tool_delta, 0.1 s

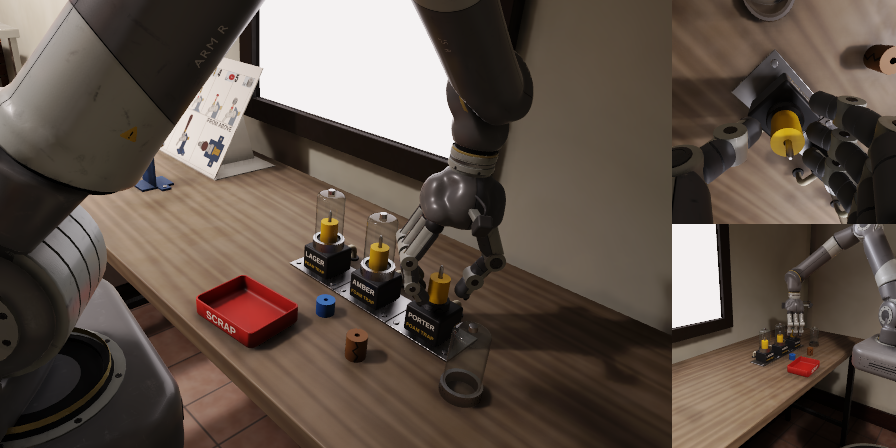R 178 393 646, -6 100 1, -100 -6 2, 42, tips 0 -33 176, 30 31 178, 0 32 178, -30 31 178. Camera 485, 3 43 90, 100 -6 0

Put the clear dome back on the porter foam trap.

R500501490500500500501t500500500i500500500m500500500r500500500
